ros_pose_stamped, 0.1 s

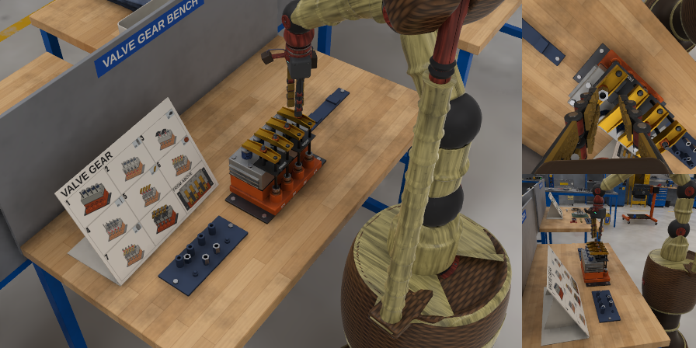R 529 -98 250, 1 0 -100, -81 59 0, 29. Base. Camera -424 941 1451, 50 -47 -72, -70 -71 -2
pose: {position: {x: 0.5292, y: -0.0980, z: 0.2501}, orientation: {x: -0.452, y: 0.892, z: -0.001, w: 0.003}}
gripper: {position: 0.0294}
base: {forward: 0.0000, left: 0.0000, turn_left: 0.000}

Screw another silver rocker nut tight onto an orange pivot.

pose: {position: {x: 0.5080, y: -0.0510, z: 0.2549}, orientation: {x: -0.514, y: 0.858, z: -0.001, w: 0.003}}
base: {forward: 0.0002, left: -0.0002, turn_left: 0.000}
